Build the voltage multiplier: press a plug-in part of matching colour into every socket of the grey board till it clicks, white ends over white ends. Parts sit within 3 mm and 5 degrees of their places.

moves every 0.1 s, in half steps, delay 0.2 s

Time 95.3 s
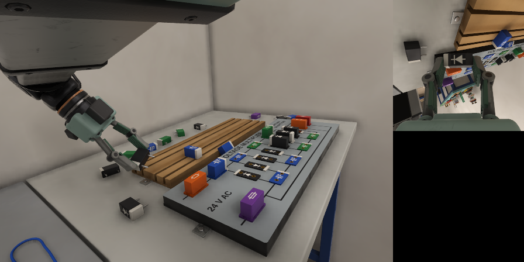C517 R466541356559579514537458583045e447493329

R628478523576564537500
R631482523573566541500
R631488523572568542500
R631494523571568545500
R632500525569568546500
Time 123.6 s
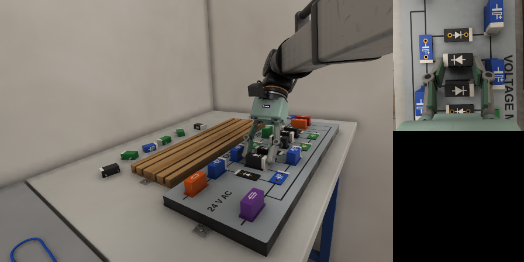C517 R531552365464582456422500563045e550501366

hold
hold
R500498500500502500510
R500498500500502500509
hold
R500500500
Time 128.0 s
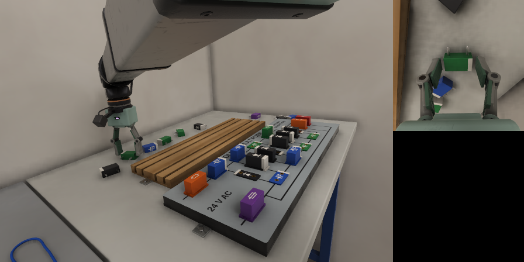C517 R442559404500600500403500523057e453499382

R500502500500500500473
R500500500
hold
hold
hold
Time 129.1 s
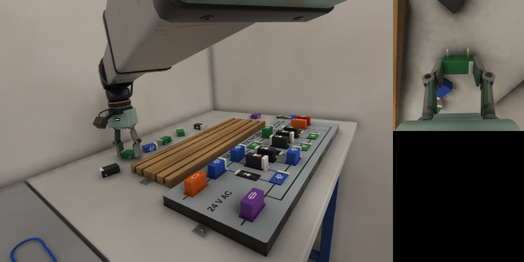C517 R442559404500600500403500523045e453499382

R601438483505552504500
R625454480502564503500
R632476480498568501500
R617508482494562499500
R591536487493548497500
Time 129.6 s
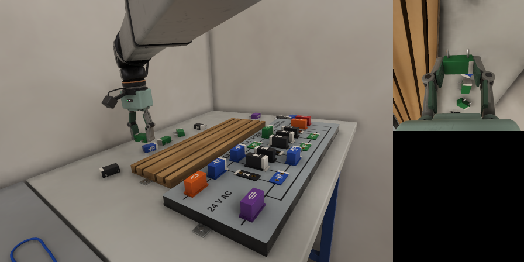C517 R458546401498600503414497550045e469487377

R552548493495530496500
R524544497
R506526498
R501512502500500500500
hold
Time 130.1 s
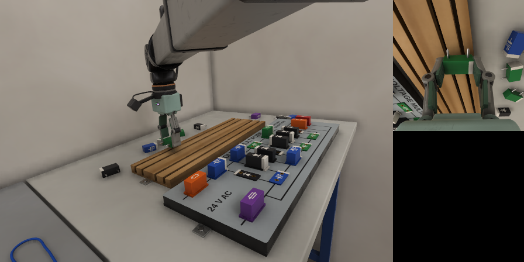C517 R476551399500600500435500576045e484492375

hold
hold
R499504498
R499510498
R499512498
hold
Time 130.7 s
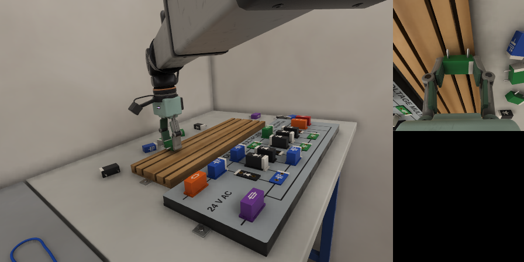C517 R476553399500600500435500576045e485493375

R500504500
R500502500500500500510
R500502500500500500509
hold
hold
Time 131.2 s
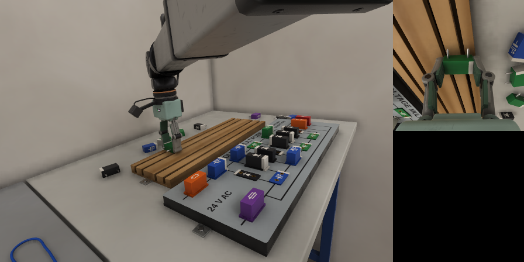C517 R476555399500600500435500576045e484495375

hold
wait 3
R501496502493502507503
R502492503485502517500
R506488506470504531500
R510486508457506544500
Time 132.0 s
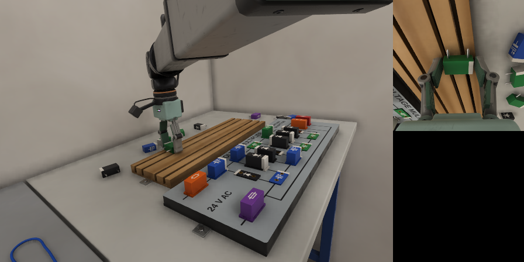C517 R476555399499600499435500576054e485495376

R508484509451504553500
R509486511449502558500
R510488508450500560500
R510490508455498560500
R509492506465496549500
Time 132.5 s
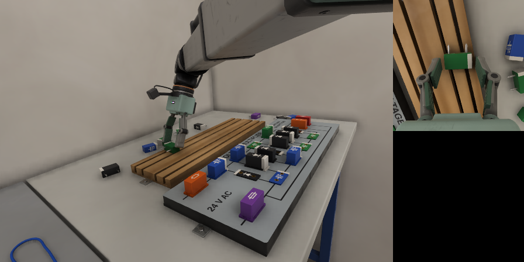C517 R478552400468590471437502578057e501497393

R505496504477496534500
R501496502489498519500
R500498500
hold
hold
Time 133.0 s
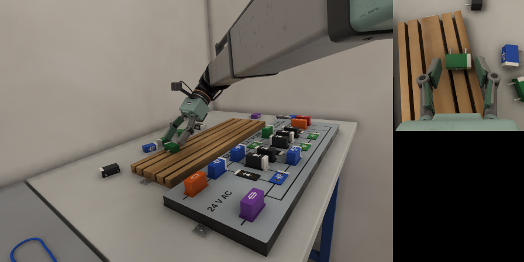C517 R479550401443565451435500576057e515509405

R498510497497498499500
R496518493
R494520494
R494516494
R496510498
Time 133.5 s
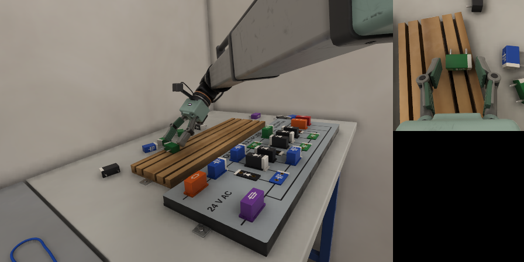C517 R479551401442564450435500576057e515511405

R499506498
hold
R500500500500500500473
hold
hold
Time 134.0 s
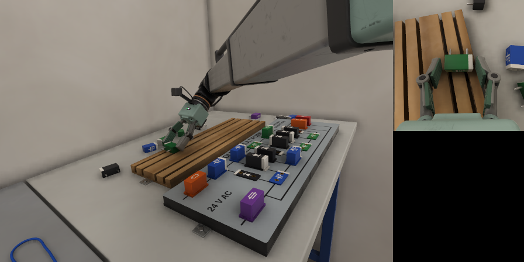C517 R478554400442564449434500575057e514513405

hold
hold
hold
R500488500
R502474499501502497500
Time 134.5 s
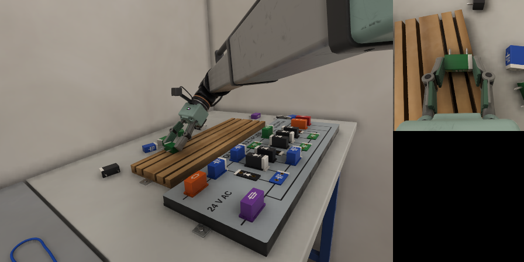C517 R478554400442564449434500575045e514513405

R513454499501506487500
R531440497500510474500
R559436496496522448500
R584442494490534425500
R599456492490544409500
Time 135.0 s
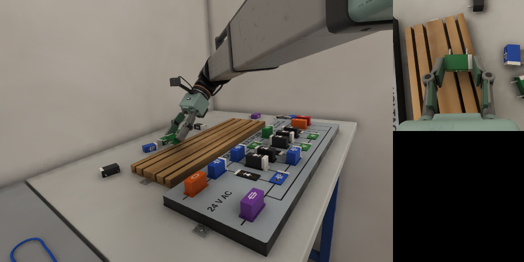C517 R481546400447570452438507578045e515505403

R606466492493550403500
R609476492496554401500
R610482494502558402500
R610490494506560401500
R607498493509562402500
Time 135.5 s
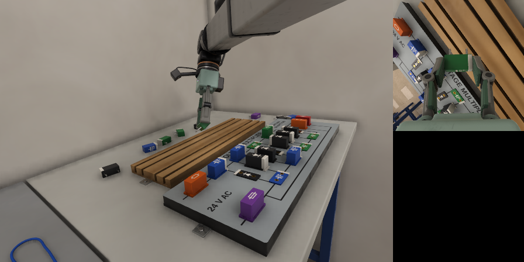C517 R501537398482589458480538590045e515485397

R607506493513560402500
R604518496517558404500
R589536495516546417500
R569554496513534435500
R541556498508520460500
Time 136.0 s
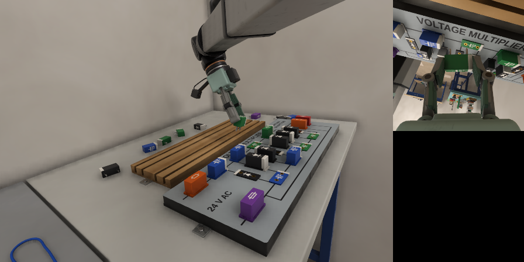C517 R527538397535585462552517584045e511486394

R519548500
R504530500
hold
hold
hold
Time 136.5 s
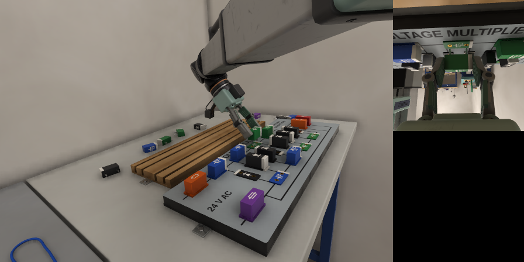C517 R534547396550577460563499577045e510500395

R501504502498500501500
R501506502497500499500
R501510502
R500514500
R500520500501500502500
R502526499
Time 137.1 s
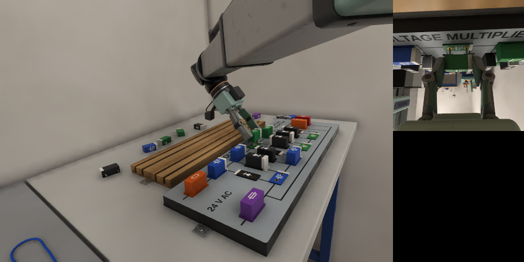C517 R534549397550577459563500577045e510501395

R505532497502500503500
R506536494502500503500
R506532494
R507526496
R503512498498500501500
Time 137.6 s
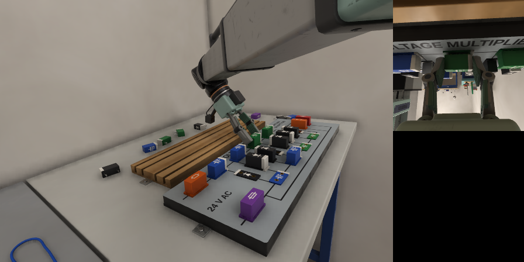C517 R534552396549578460564500577045e510504395

R500502500499500498500
R500500500
R500498500499500498500
hold
hold
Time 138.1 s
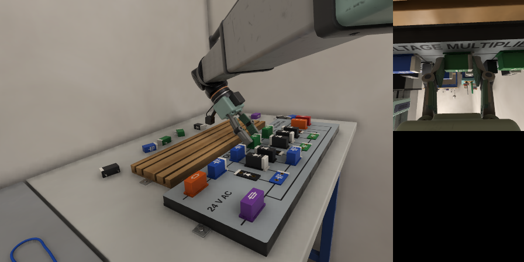C517 R534552397549577459564500577045e510505396

hold
R500498500500500500510
R500498500500500500509
hold
hold
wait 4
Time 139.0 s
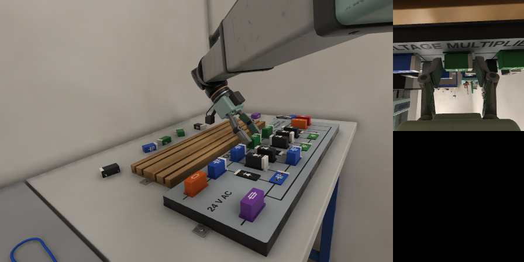C517 R534552397549577459564500577054e510504396

R500486500
R499468503503502501500
R489446516512514504500
R477434534525532510503
R457440558537556517500
R445456578541576524500
R434474590539592527500
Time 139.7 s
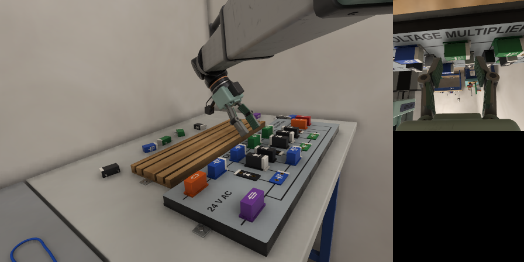C517 R532544399544581461570497572054e511496397

R431484593531600530500
R430490595519604530500
R430496595509604532500
R430502595497606533500
R429506593488606534500
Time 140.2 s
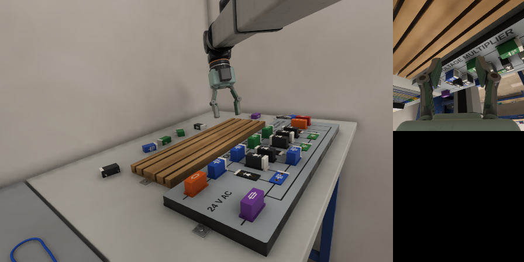C517 R519538418503595469599501512057e520483411

R426510592478604536500
R428516591469600537500
R427522589459596536500
R426528585452590536500
R429534574449578532500
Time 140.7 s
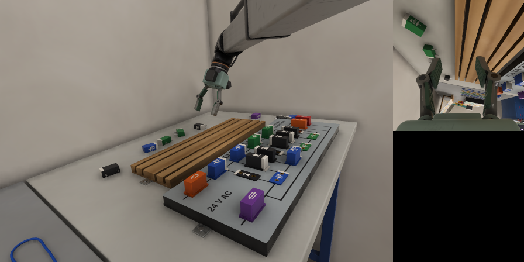C517 R503538438457587476575520437057e529488427

R436542560452564528500
R451542538465542520500
R467536519480522510500
R483522506
hold
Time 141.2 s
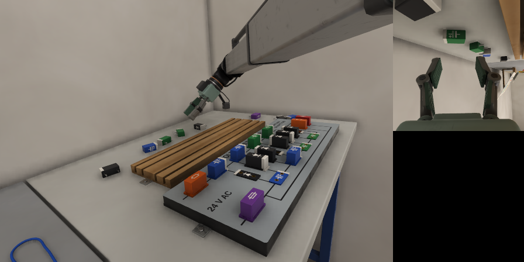C517 R488546453427566481527502404057e531505439

hold
hold
hold
R492514498
R485528495501498502500
R474546493
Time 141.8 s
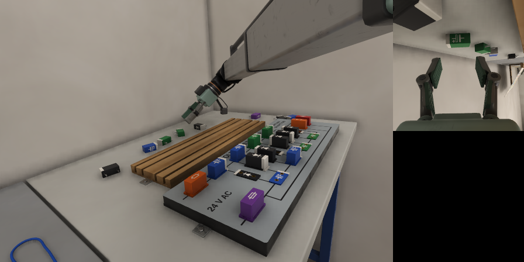C517 R486548454426564482523500403057e530508440

R471552492
R475544494
R483532496
R492520498
hold
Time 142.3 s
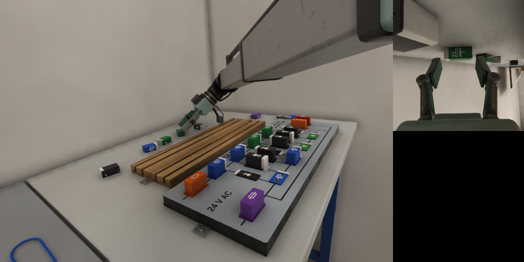C517 R481557453425564481524500403057e526516439

hold
R500500500500500500473
hold
hold
hold
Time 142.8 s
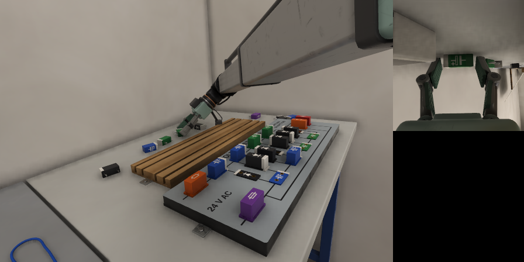C517 R480560452425564481524500403057e524519439

hold
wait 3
R500488500
R503476498501500497500
R512452490500500493500
R528434477500502486500
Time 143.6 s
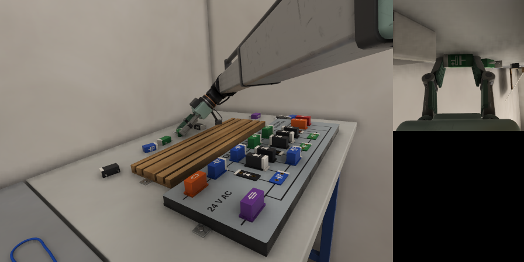C517 R480559453425564481524500403045e525518439

R556424455496506472500
R586426431491510456500
R609438414486516445500
R617448409485520439500
R622458405485524436500
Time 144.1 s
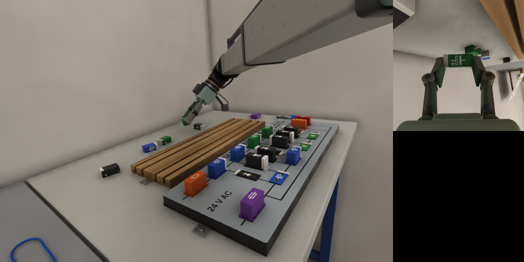C517 R489546446436574482521495402045e527501431

R625466402486526433500
R626472401485530431500
R628478399485532429500
R629484401487534428500
R629488401488536429500
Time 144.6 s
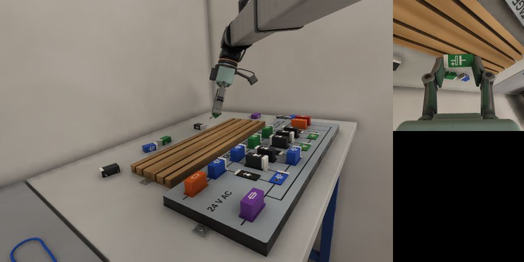C517 R516537425473595481496479402045e532482410

R629496401490538428500
R629502401492540427500
R627514402490538425500
R623526407490536428500
R601546424489530438500
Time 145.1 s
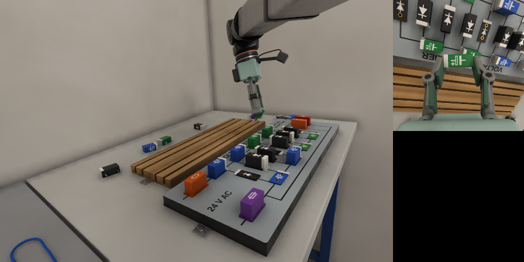C517 R544534403519595474458484411045e534480393

R575564443489522453500
R542562469492512472500
R517550486
R505528497
R500514500
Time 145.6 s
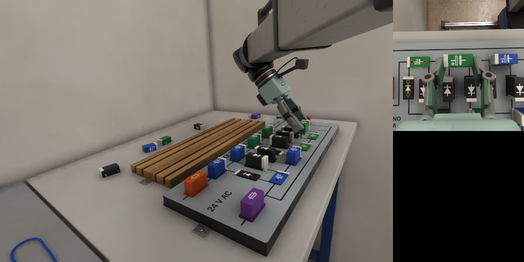C517 R564543388548579461438499422045e537496385

hold
hold
hold
R498504501
R497506499
R497512499
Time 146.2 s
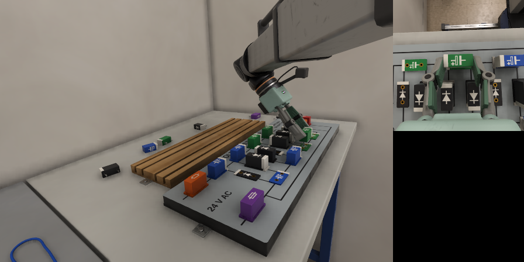C517 R565548387550577460437500423045e537500385

R499516498
R502522499501500502500
R502524499
R505530497502500503500
R507534496502500503500
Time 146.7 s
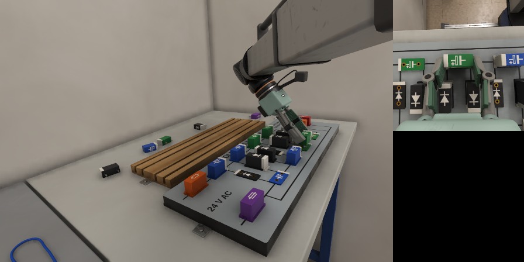C517 R565550387549577460437500423045e537502385

R507532496
R505524497
R502510499500500500500
R500500500499500498500
R498498501
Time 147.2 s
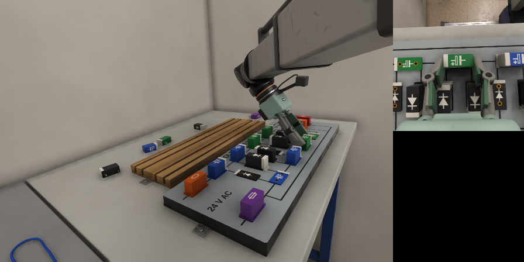C517 R565553386549578460437500422045e538504385

hold
hold
R500498500500500500510
R500498500500500500509
hold
hold
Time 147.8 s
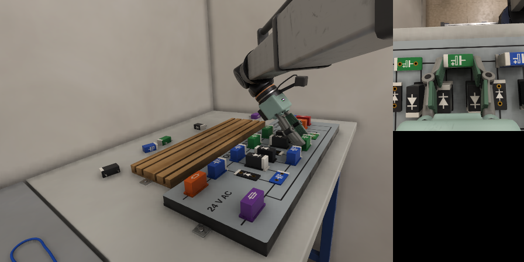C517 R565553387549577460437500423045e537504385

hold
hold
R500486500
R497470502
R479448504512496504500
R455438507525494510503
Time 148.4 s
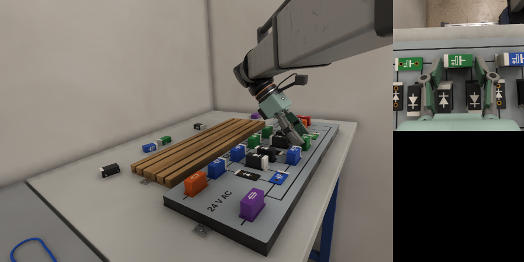C517 R565551387549577460437500423054e537504385

R419442511542490518500
R390456518555488527500
R369472522561488532500
R359480524561490537500
R355488526559494541500
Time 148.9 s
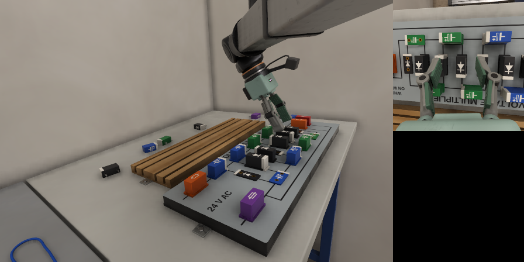C517 R550540389541590485441514421057e530488375

R354492527557498544500
R352498528554500548500
R350500529551502550500
R351504531547506551500
R351508531542508554500
